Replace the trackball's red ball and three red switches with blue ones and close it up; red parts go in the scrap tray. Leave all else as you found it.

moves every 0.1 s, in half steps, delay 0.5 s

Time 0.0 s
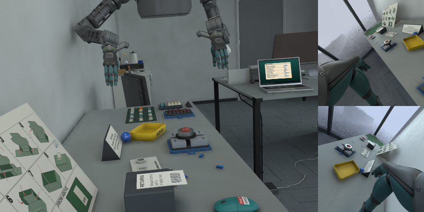C512 R449543595500600500507500400096t515488623i521606624m504606625r487607622e399478695 L572537623500600500495500600096t515512623i521394624m504394625r487393622e600504732

hold
R500504500 L500504500
R500512500e500512500 L500512500e500512500
R500524500e500524500 L500524500e500524500
R500536500e500536500 L500534500e500536500
R500544500e500542500 L500544500e500540500
R500554500e503548501 L500554500e499544503
R498550501e501546502 L501550502e499544503
R500546500e500544500 L500546500e500544500
R500542500e500544500 L500544500e500544500
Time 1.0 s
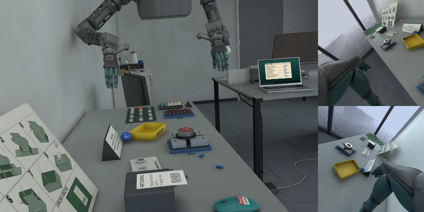C512 R449547595500600500507500400096t515488623i521606624m504606625r487607622e399480695 L572540623500600500495500600096t515512623i521394624m504394625r487393622e600507732

R500544500e500544500 L500544500e500544500
R500544500e500544500 L500544500e500544500
R500540500e500542500 L500540500e500544500
R500540500e500542500 L500540500e500542500
R500542500e500542500 L500542500e500542500
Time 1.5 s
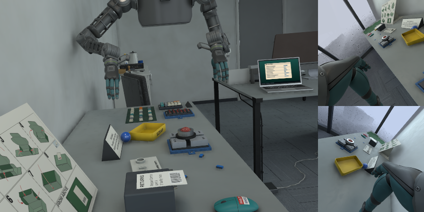C512 R449560595500600500507500400096t515488623i521606624m504606625r487607622e399492695 L572553623500600500495500600096t515512623i521394624m504394625r487393622e600518732

R500546500e500544500 L500544500e500542500
R500542500e500542500 L500542500e500544500
R500540500e500542500 L500540500e500544500
R500542500e500544500 L500544500e500544500
R500544500e500544500 L500544500e500544500
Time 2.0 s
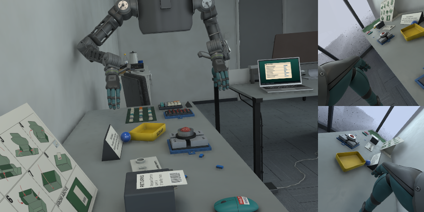C512 R449571595500600500506500400096t515488623i521606624m504606625r487607622e399503695 L572564623500600500495500600096t515512623i521394624m504394625r487393622e600529733

R500544500e500544500 L500542500e500544500
R500538500e497542499 L500538500e502544499
R500530500e494540499 L500532500e502544496
R500520500e497526499 L500520500e501530497
hold
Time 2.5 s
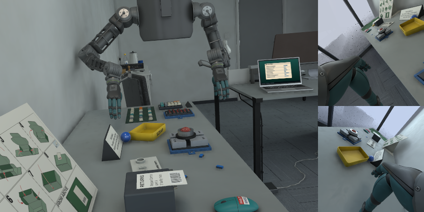C512 R449582595500600500506500400096t515488623i521606624m504606625r487607622e399514695 L572576623500600500495500600096t515512623i521394624m504394625r487393622e600540733

hold
hold
hold
L500502500
hold
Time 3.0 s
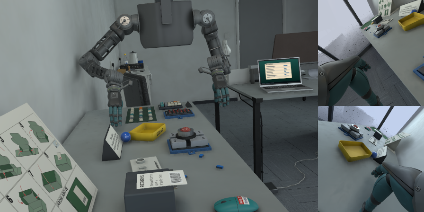C512 R449590596500600500506500400096t515488623i521606624m504606625r487607622e399524695 L572583623500600500495500600096t515512623i521394624m504394625r487393622e600551732

B504500500
B509500500
B508500500
hold
B501500500
B502500500
B503500500
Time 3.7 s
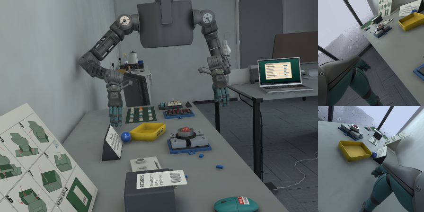C512 R449590595500600501507501400096t515488623i521606624m504606625r487607622e399524695 L572584623500600500495500600096t515512623i521394624m504394625r487393622e600551732

B504500500
B505500500
B507500500
B508500500
B508500499
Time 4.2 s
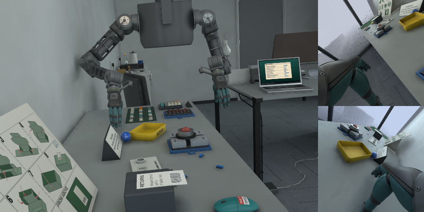C512 R449590593500600501506501400096t515488623i521606624m504606625r487607622e399524692 L572584621500600500495500600096t515512623i521394624m504394625r487393622e600551729

B508500499
B509500500
B510500500
B511500500
B511500500
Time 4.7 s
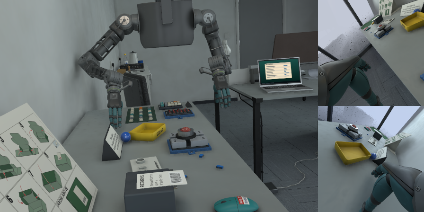C512 R449590590500600500506500400096t515488623i521606624m504606625r487607622e399524689 L572583617500600500495500600096t515512623i521394624m504394625r487393622e601551726

B511500500
B511500500
B511500500
B511500500
B511500499
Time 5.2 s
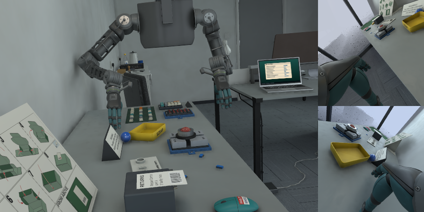C512 R449590585500600500506500400096t515488623i521606624m504606625r487607622e399524685 L572583612500600500495500600096t515512623i521394624m504394625r487393622e601551721

B511500499
B510500500
B510500500
B509500500
B508500500
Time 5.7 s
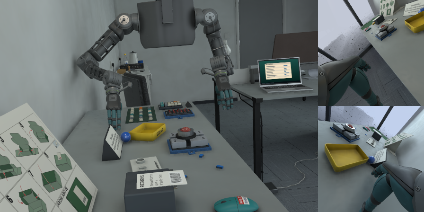C512 R450590579500600500506500400096t515488623i521606624m504606625r487607622e400524679 L573583607500600500495500600096t515512623i521394624m504394625r487393622e601551715

B508500500
B507500500
B506500500
B505500500
B504500500
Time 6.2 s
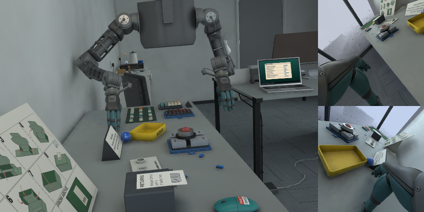C512 R450590574500600500506500400096t515488623i521606624m504606625r487607622e400524674 L573583601500600500495500600096t515512623i521394624m504394625r487393622e601551710

B503500500
B502500500
hold
hold
B501500500
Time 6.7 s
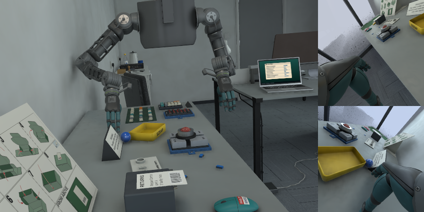C512 R450590570500600500506500400096t515488623i521606624m504606625r487607622e400524670 L573583598500600500495500600096t515512623i521394624m504394625r487393622e602551707

hold
hold
B502500500
hold
B503500500
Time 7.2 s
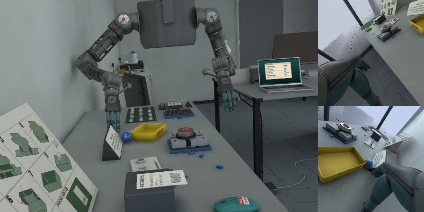C512 R450590570500600500506500400096t515488623i521606624m504606625r487607622e400524669 L573583597500600500495500600096t515512623i521394624m504394625r487393622e602551706

B503500500
B503500500
B503500500
B504500500
B504500500
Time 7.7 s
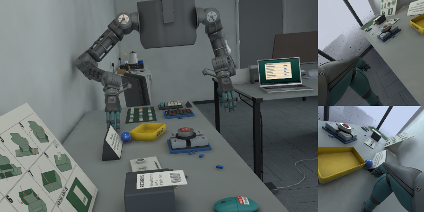C512 R450590569500600500506500400096t515488623i521606624m504606625r487607622e400524669 L573583596500600500495500600096t515512623i521394624m504394625r487393622e602551705

B504500499
B504500499
B505500500
B505500500
B505500500
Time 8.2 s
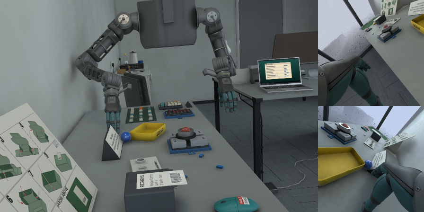C512 R450590567500600500506500400096t515488623i521606624m504606625r487607622e400524667 L573584594500600500495500600096t515512623i521394624m504394625r487393622e602551703

B505500500
B505500500
B506500500
B506500500
B506500500
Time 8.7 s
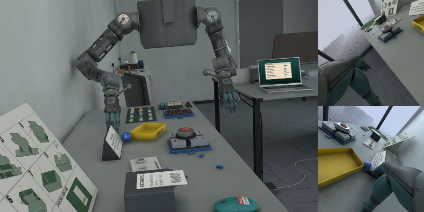C512 R450590564500600500506500400096t515488623i521606624m504606625r487607622e400524665 L573583592500600500495500600096t515512623i521394624m504394625r487393622e602551701

Rm500501500 B505500500
B506500500
B506500500
B506500500
Rm500502499 B505500500
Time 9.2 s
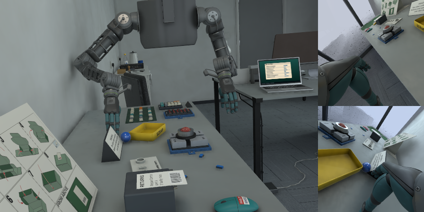C512 R450590562500600500506500400096t515488623i521606624m504606625r487607622e401524662 L573583589500600500495500600096t515512623i521394624m504394625r487393622e602551698

B505500500
B505500500
B505500500
B505500500
B505500500
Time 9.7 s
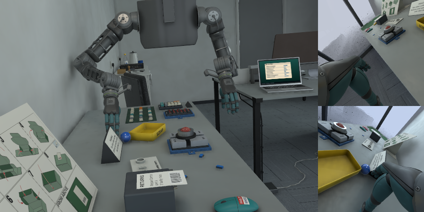C512 R450590559500600500506500400096t515488623i521606624m504606626r487607622e401524659 L574583586500600500495500600096t515512623i521394624m504394625r487393622e602551695

B505500500
Rm500500501 B505500499
B504500499
B504500500
Rm500499500 B503500500
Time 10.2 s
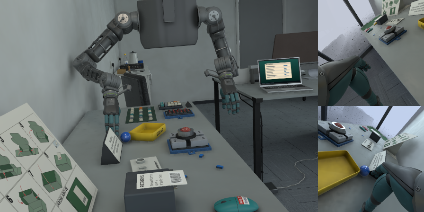C512 R450590556500600500506500400096t515488623i521606624m504607625r487607622e401524656 L574583583500600500495500600096t515512623i521394624m504394625r487393622e602551692

B503500500
B503500500
B503500500
Rm500501499
B502500500
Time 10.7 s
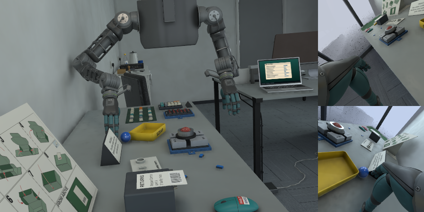C512 R450590554500600500506500400096t515488623i521606624m504607626r487607622e401524654 L574584581500600500495500600096t515512623i521394624m504394625r487393622e602551690

hold
hold
Rm500501500 B501500500
hold
hold
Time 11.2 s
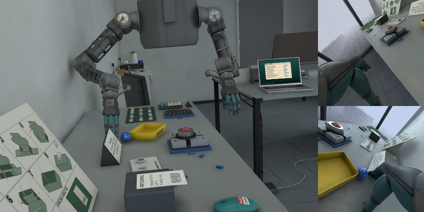C512 R450590553500600500506500400096t515488623i521606624m504606625r487607622e401524653 L574583580500600500495500600096t515512623i521394624m504394625r487393622e603551688

B502500500
B504500500
B506500500
B507500500
B508500500
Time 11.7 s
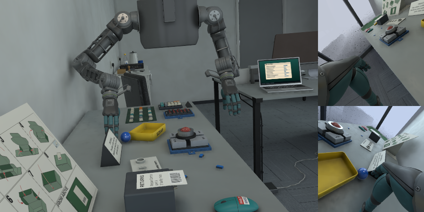C512 R450590552500600500506500400096t515488623i521606624m504606625r487607622e401524652 L574583579500600500495500600096t515512623i521394624m504394625r487393622e603551688

B509500500
B510500500
B510500500
B510500500
B511500499
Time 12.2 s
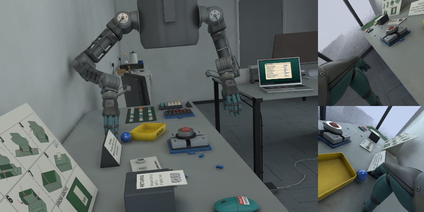C512 R451590550500600500506500400096t515488623i521606624m504606625r487607622e401524650 L574583577500600500495500600096t515512623i521394624m504394625r487393622e603551686

Rm500500501 B511500499
B510500500
B508500500
B507500500
Rm500501499 B506500500
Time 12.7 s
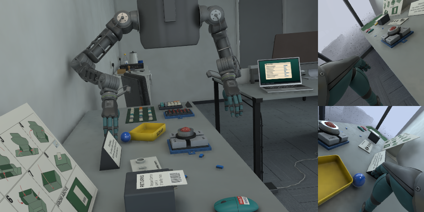C512 R451590545500600500506500400096t515488623i521606624m504606625r487607622e401524645 L574584572500600500495500600096t515512623i521394624m504394625r487393622e603551681

B505500500
hold
hold
B501500500
B503500500
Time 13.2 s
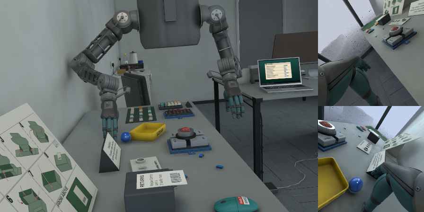C512 R451590540500600500506500400096t515488623i521606624m504606626r487607622e402524640 L574584567500600500496500600096t515512623i521394624m504394625r487393622e603551676

B504500500
B506500500
B507500500
B508501500
B509501500
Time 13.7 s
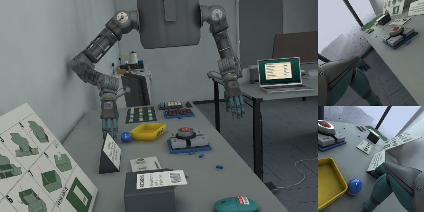C512 R451590539500600501506501400096t515488623i521606624m504607625r487607622e402524639 L574584566500600500496500600096t515512623i521394624m504394625r487393622e603551674

B510500500
Rm500499500 B511499500
B511500500
B511500499
Rm500501500 B510500499
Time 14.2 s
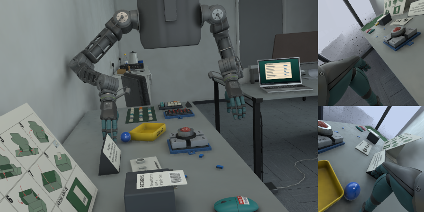C512 R451590535500600500506500400096t515488623i521606624m504607625r487607622e402524636 L575583562500600500496500600096t515512623i521394624m504394625r487393622e604551671

B509500500
B508500500
Rm500501500 B507500500
B506500500
B504500500
